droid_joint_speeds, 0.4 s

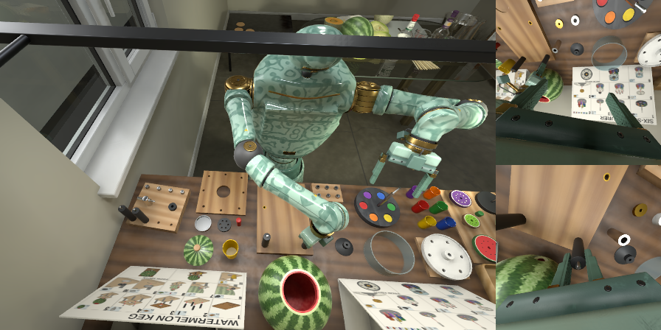R joints 103 -5 -95 52 -119 105 167, 584 37 111, 0 0 -100, -60 80 0, 25. L joints 123 66 -80 126 127 -104 74, 473 249 309, 48 -16 -86, 34 94 1, 110. Torso joints 249. Base. Camera 810 -176 877, -56 -2 -83, -5 100 1

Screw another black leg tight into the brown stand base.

[0.00, 0.00, 0.00, 0.01, 0.00, 0.00, 0.01, 0.64, 0.00, 0.00, 0.00, 0.00, 0.00, 0.00, 0.00, 0.00, 0.000, 0.000, 0.000, 0.000]
